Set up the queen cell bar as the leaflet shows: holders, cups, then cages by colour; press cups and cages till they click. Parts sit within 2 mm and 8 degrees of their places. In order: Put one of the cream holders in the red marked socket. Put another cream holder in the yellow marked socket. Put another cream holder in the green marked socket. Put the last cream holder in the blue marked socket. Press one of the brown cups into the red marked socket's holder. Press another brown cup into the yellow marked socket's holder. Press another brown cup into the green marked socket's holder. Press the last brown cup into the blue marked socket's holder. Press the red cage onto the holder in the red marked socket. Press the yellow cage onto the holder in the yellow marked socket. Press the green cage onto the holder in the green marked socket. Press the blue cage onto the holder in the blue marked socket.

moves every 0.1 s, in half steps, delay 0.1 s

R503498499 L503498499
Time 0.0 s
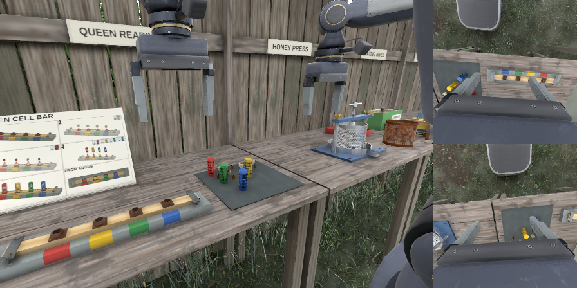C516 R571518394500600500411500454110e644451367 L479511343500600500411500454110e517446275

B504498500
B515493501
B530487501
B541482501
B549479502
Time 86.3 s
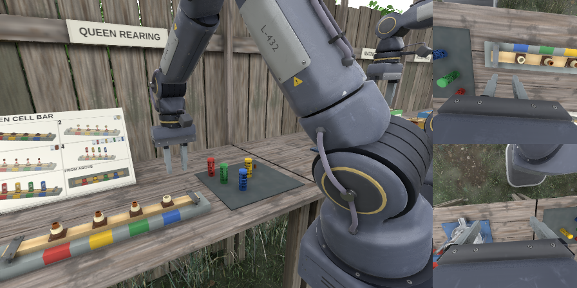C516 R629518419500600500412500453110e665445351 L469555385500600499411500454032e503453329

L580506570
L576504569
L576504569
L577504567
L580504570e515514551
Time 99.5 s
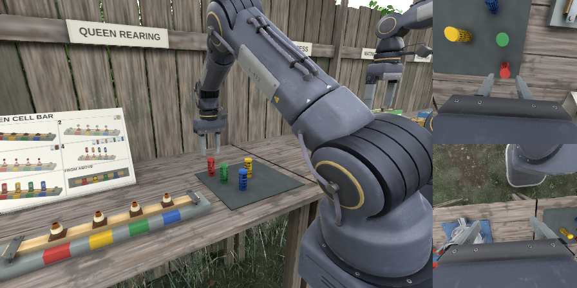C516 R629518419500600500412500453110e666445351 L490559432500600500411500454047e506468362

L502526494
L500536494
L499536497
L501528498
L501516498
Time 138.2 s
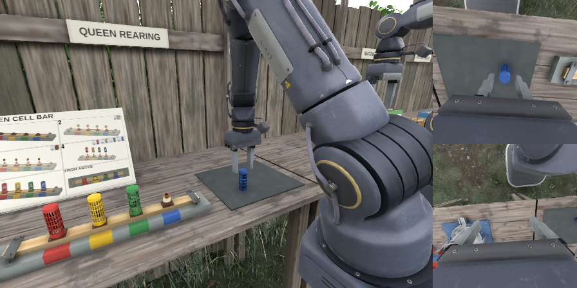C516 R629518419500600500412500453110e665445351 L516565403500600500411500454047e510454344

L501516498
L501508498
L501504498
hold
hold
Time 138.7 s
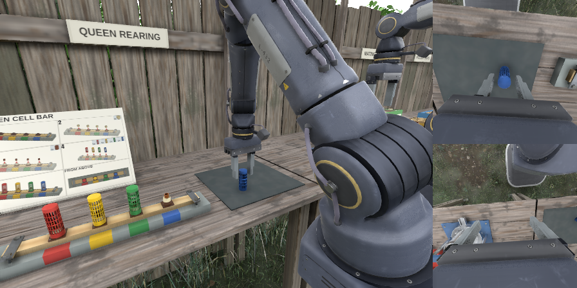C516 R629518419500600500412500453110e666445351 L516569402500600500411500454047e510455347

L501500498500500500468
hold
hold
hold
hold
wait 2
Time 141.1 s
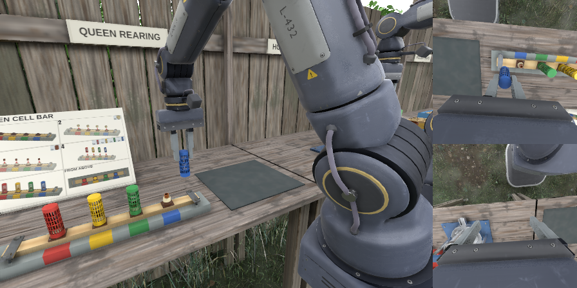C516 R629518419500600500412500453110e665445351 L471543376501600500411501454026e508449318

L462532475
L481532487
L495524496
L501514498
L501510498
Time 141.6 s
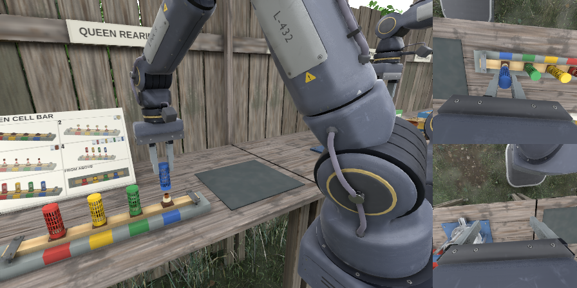C516 R628518419500600500412500453110e665445351 L461550371501600500411501454026e504451319

hold
L503502499
hold
hold
hold
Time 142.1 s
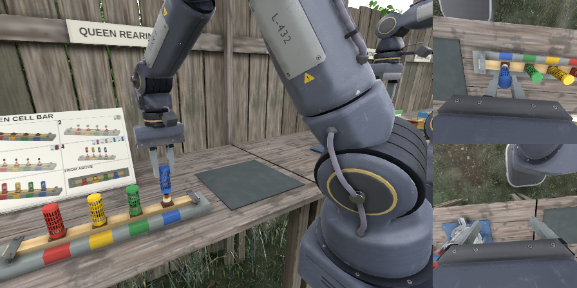C516 R629518419500600500412500453110e665445351 L461552371500600500411500454026e504451320

L501506496
L501514496
L501518496
L501516496
L501514498
L501514498
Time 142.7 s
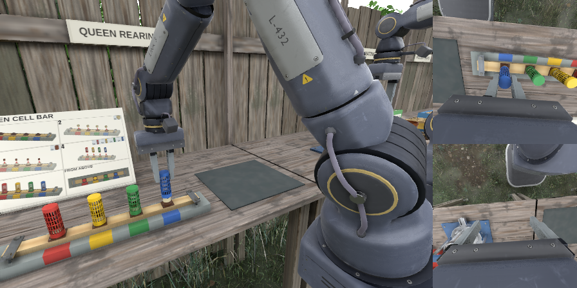C516 R629518419500600500412500453110e665445351 L461555370501600500411500454026e503452321

L503514499
L503514499
L503512499
L501512498
L503514499
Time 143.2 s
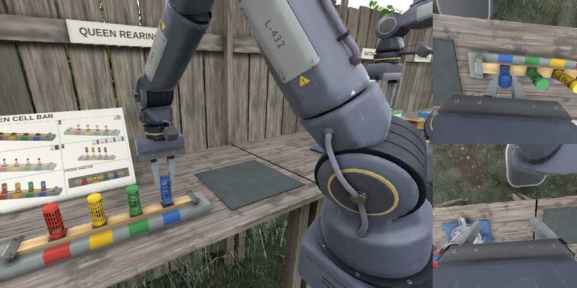C516 R629518419500600500412500453110e665445351 L461559370500600500411500454026e501453322

L503514499
L503520499
L501526498
L501526498
hold
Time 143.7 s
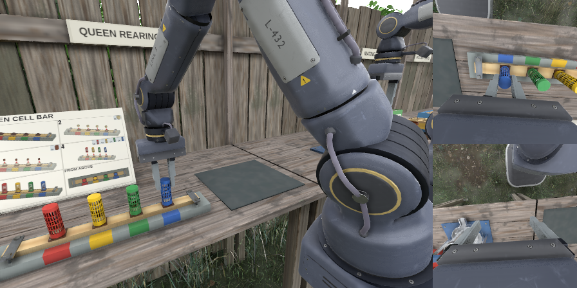C516 R629518418500600500412500453110e665445351 L461560371500600500411500454026e501454323

hold
L501512496
L501502496
L501498496
L501496496
hold
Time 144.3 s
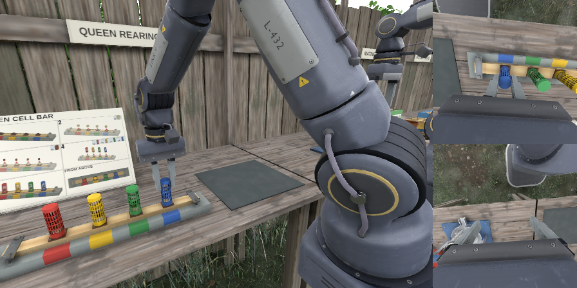C516 R629518419500600500411500453110e666445351 L461561371500600500411500454026e501454323

hold
hold
L501498498498500499510
hold
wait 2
L503496499
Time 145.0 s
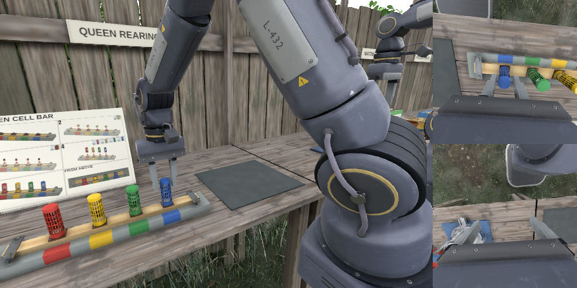C516 R628518419500600500412500453110e665445351 L461561370500600500411500454036e501454323

L503480499
L503458499502500501540
L504430493502500501540
L507408485500500500530
L517402468
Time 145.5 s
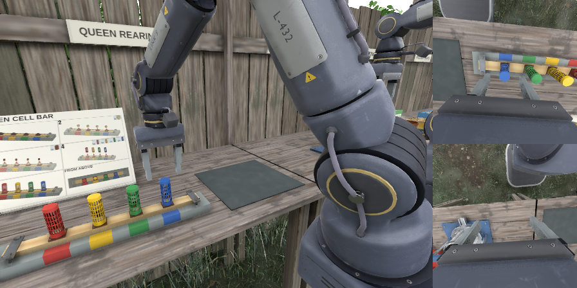C516 R628518419500600500412500453110e665445351 L462549370500600500411500454071e504451319

L526410452
L530430447
L528450446
L521472461
L513486475
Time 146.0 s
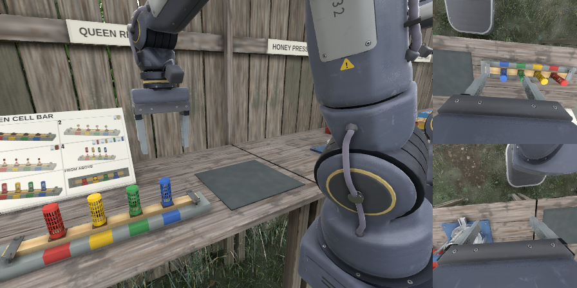C516 R629518419500600500412500453110e665445351 L468530357500600500411500454080e518445305

L506494487
L504496493
L503498497
hold
hold
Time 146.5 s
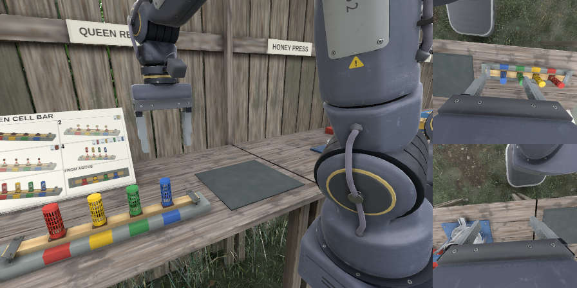C516 R629518419500600500412500453110e665445351 L470529355500600500411500454080e521444302

hold
hold
hold
L502500501
hold
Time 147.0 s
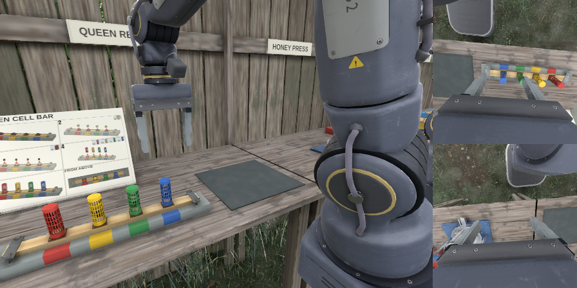C516 R629518419500600500412500453110e665445351 L469529355500600500411500454080e521444302

hold
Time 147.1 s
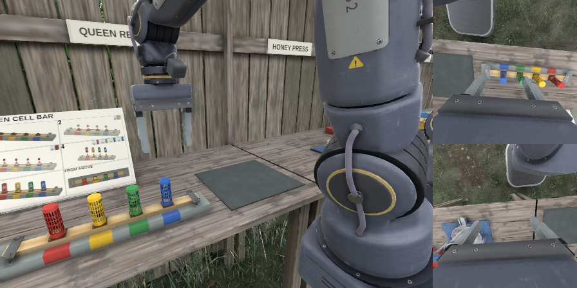C516 R629518419500600500412500453110e665445351 L470529355500600500411500454080e521444302

hold
hold
hold
hold
hold
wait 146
done
